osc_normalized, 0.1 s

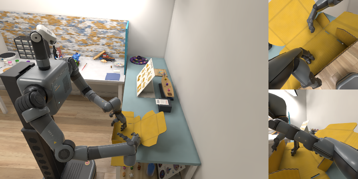R 567 -56 907, -34 63 -70, 62 71 33, 66, tips 123 1 31, 27 84 125, 6 83 124, -16 83 121. L 460 63 895, -39 -1 -92, -92 2 39, 64, tips 17 -8 124, 28 -90 125, 6 -87 125, -16 -86 121. Base. Camera 576 -792 1838, -1 83 -56, 100 5 7

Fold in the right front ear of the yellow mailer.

[-0.052, -0.011, -0.021, -0.007, -0.077, 0.056, -0.38, 0.000, 0.000, 0.000, 0.000, 0.000, 0.000, 0.000, 0.000, 0.000, 0.000, 0.000, 0.000, -0.003, 0.000, -0.002, 0.000, 0.000, 0.000, -0.31, 0.000, 0.000, 0.000, 0.000, 0.008, 0.000, 0.000, 0.000, 0.000, 0.000, 0.000, 0.000, 0.000, 0.000, 0.000]
